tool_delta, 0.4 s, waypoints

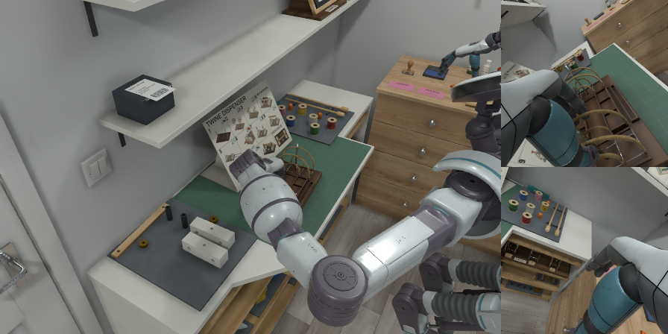R 857 744 1510, 0 100 0, -69 0 72, 119, tips 21 -14 152, 30 130 154, 6 130 155. L 73 914 1023, 8 98 18, -43 20 -88, 46, tips 21 -24 153, 30 -91 155, 6 -90 154. Base. Camera 1034, 0 63 78, 100 1 0

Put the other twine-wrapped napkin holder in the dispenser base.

R500500500t500500500 L500503508501500500499t500500500i499500500m500500500 B500500500
